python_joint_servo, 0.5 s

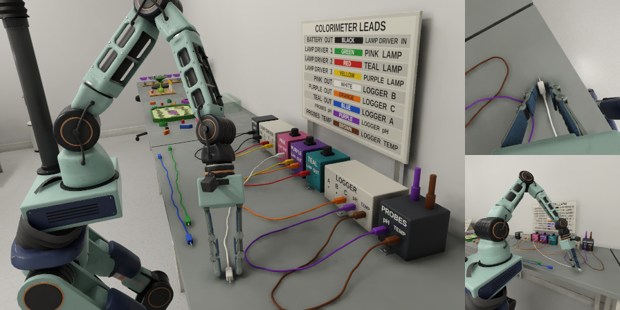R joints -1 38 -46 126 12 16 57, 303 -352 805, -10 -41 -91, -97 24 0, 30. Torso joints 283. Base. Camera 160 -967 1266, 25 91 -33, 95 -29 -7
arm.servo_j([-0.019, 0.662, -0.806, 2.195, 0.208, 0.284, 0.995])
arm.gripper.move(0.030)
torso.move(0.283)
base.move(0.000, 0.000, 0.000)

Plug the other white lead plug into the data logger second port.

arm.servo_j([-0.016, 0.666, -0.801, 2.197, 0.208, 0.274, 0.992])
arm.gripper.move(0.011)
